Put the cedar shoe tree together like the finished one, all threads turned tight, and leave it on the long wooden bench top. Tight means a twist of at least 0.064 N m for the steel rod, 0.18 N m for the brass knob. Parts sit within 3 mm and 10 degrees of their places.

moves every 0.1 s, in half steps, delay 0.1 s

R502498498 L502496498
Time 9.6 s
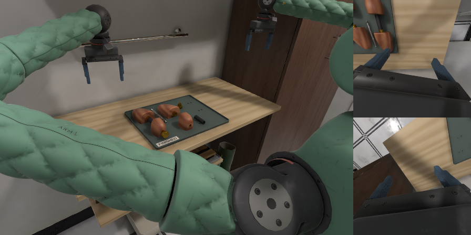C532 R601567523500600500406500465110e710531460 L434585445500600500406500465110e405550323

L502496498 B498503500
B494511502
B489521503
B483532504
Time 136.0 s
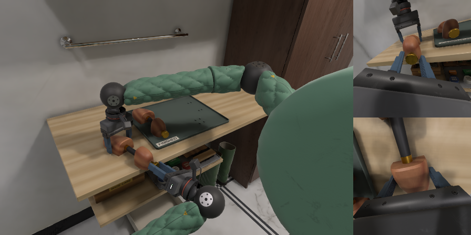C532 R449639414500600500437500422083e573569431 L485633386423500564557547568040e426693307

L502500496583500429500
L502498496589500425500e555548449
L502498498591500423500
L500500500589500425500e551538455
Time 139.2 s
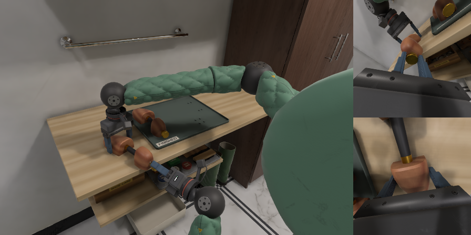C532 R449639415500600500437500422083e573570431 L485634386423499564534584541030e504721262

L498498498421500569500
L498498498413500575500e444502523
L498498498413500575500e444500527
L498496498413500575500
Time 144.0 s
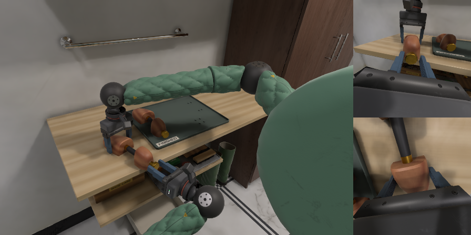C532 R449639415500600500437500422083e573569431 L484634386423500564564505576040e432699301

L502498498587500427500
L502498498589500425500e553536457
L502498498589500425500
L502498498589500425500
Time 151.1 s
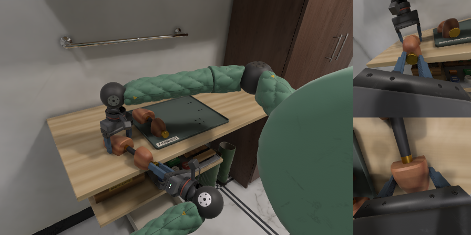C532 R449639415500600500437500422083e573569431 L484634386424499565556550566031e425692306

hold
hold
hold
L502498500522500480500
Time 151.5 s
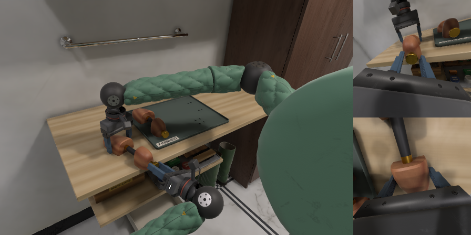C532 R449639415500600500437500422083e573569431 L484634386424500565556550566041e425692306

L502498500557500451500
L502500498581500431500e551550455
L502498498589500425500
L502498498589500423500e555544455
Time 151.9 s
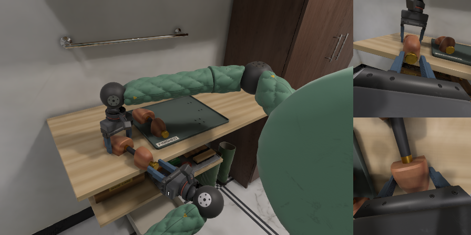C532 R449639415500600500437500422083e573569431 L484634386423500564564497576041e431698301

L502498498589500425500
L502498498589500425500
L502498498589500425500e557536459
L502496498589500423500
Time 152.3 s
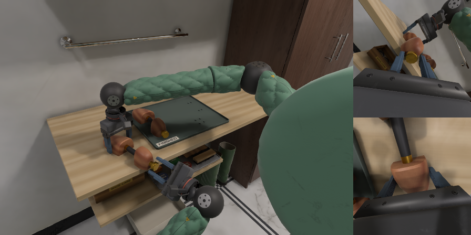C532 R449639415500600500437500422083e573569431 L484634386423500564542424550041e444707292

L500496500587500425500e553528465
L500498500589500423500
L502498498591500425500e553524465
L502498498589500427500
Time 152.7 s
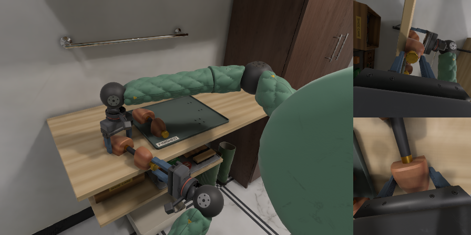C532 R449639415500600500437500422083e573569431 L484634386423500564492401491041e456713285

L500498498589500425500e552518469
L500498498589502423500
L502498498587502425500e552514473
L502498498589500425500
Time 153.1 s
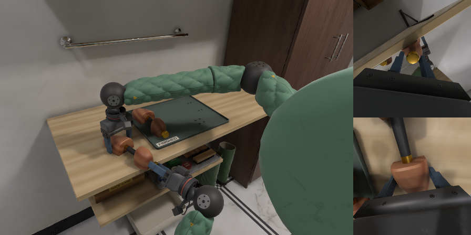C532 R449639415500600500437500422083e573570431 L484634386424500564448441438041e468718278

L500498498589500423500e554510475
L500498498589500425500
L500498498587500425500e550506477
L502498498587502425500
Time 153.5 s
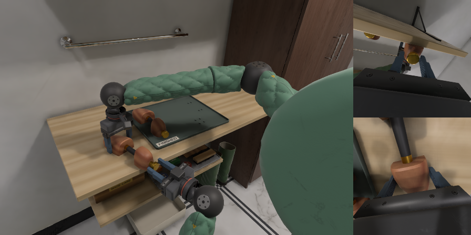C532 R449639415500600500437500422083e573570431 L484634386423500564437520425041e481720272

L500496498587500425500e550504479
L500498498589500425500
L500498498589500425500e548502483
L500498498589500425500
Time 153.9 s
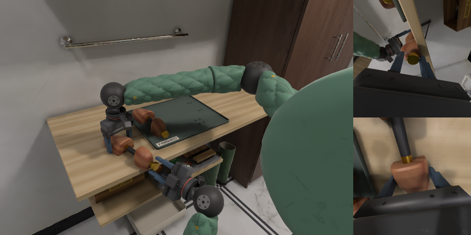C532 R449639415500600500437500422083e573569431 L484634386423500564466585460041e492721267

L502496498589500423500e550500485
L502498498585500427500
L500498496585500429500e520498492
L500498498569500443480e504500498
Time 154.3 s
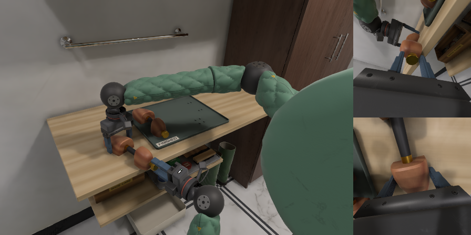C532 R449639415500600500437500422083e573570431 L484634386423500564517596520041e503721263

L498498498536500469500
hold
hold
L500498498484500514500
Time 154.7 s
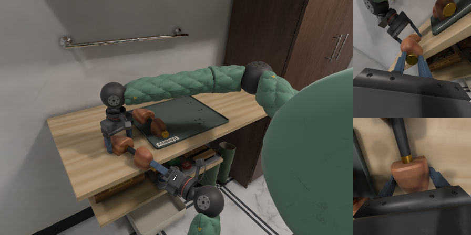C532 R449639415500600500437500422083e573570431 L484634386423500564535584542031e505720262

L500498498451500541500e466504513
L500498498423500565500
L500498498413500575500e442504523
L500498498413500575500
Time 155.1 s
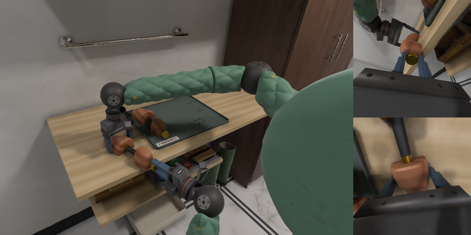C532 R449639415500600499437500422083e573570431 L484634386423500564506600506030e500721264

L500496498411500577500e438500527
L500496498411500577500
L500496498415502575500e436496525
L500496498415502575500
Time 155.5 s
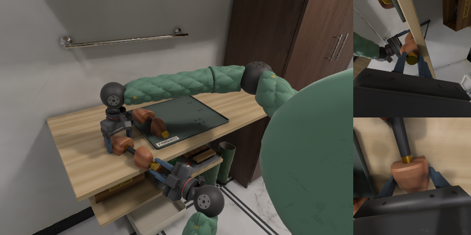C532 R449639415500600499437500422083e573570431 L484634386423501564457574448030e489721269

L500494498413502577500e432492529
L500494500413502577500
L500496500413502577500e432488531
L502496500411502577500
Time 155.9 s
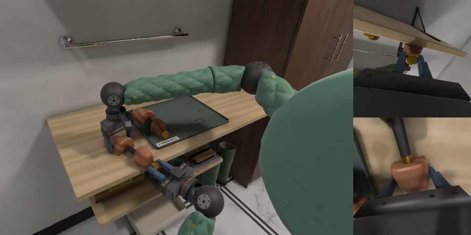C532 R449639415500600500437500422083e573570431 L484634386423500564436500423030e477719274

L502496500413502577500e434482531
L502496500413502575500e434480531
L500496500413502575500
L500496500411500575500e437478535
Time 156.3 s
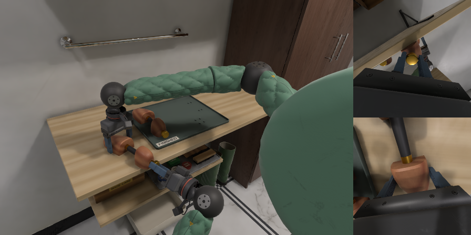C532 R449639415500600500438500421083e573570431 L484634386423500564457426448030e464716280

L502496500411500577500
L502496500413500575500e435472539
L502498500413502577500
L502496500411502577500e431466539
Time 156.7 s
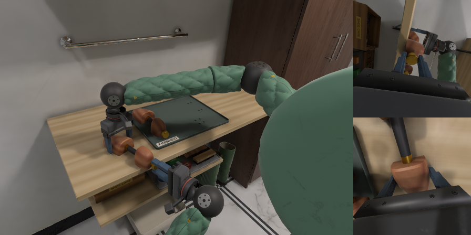C532 R449639415500600500438500421083e573569431 L484634386423500564505400507030e452712287

L502496500413502577500
L502498500413500577500e433460541
L502498500415502577500
L500500500413502577500e435454541
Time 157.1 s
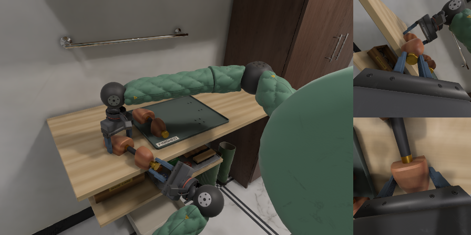C532 R449639415500600500438500422083e573569431 L484634386423500564551440562031e440704295

L500500500413502575500
L500500500411500575500e439448543
L500502500411500575500e456458529
L500502500427500561500e478480512
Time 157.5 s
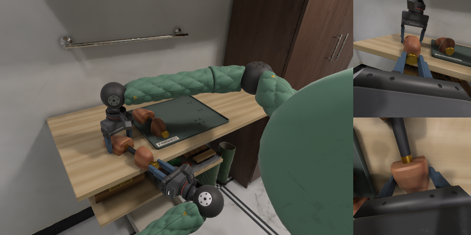C532 R449639415500600500438500422083e573570431 L484634386423499564563518576030e428695305

L500500498460500531500
L500500498
L500500498498500500500
hold
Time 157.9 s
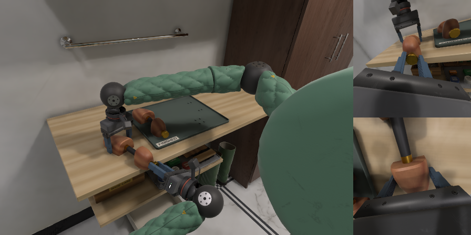C532 R449639415500600500437500422083e573570431 L484634386423499564556549567030e425692307

L500498498500500500500
hold
hold
hold
L500498498500500500500
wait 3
L502498498500500500510
hold
hold
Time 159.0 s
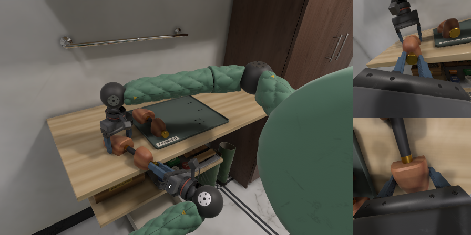C532 R449639415500600500437500422083e573569431 L484634386424500565556550566030e424691307

hold
L502496500506500494500
L502498500536500469500
L502500500569500441500
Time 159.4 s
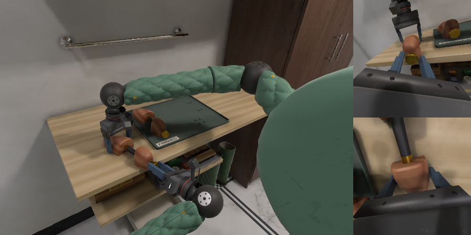C532 R449639415500600500437500422083e573569431 L484634386424500564558545568040e425692307

L502502498587500427500e553552451
L502498498591500421500
L502498498593500421500e557546453
L502498498593500421500
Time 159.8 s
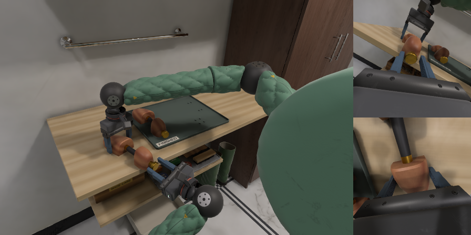C532 R449639415500600500437500422083e573570431 L484634386424500564561467572040e435702298

L500498498593500421500e557538455
L500498498595500419500
L502498498593500421500e557530461
L502498498593500421500
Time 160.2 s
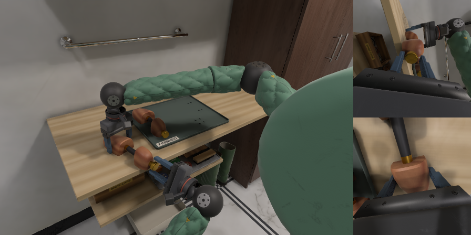C532 R449639415500600500437500422083e573570431 L484634386423500564522406527040e449710289

L502496498593500421500e557524465
L500498498595500419500
L502498498593500421500e556520467
L502498498593500421500
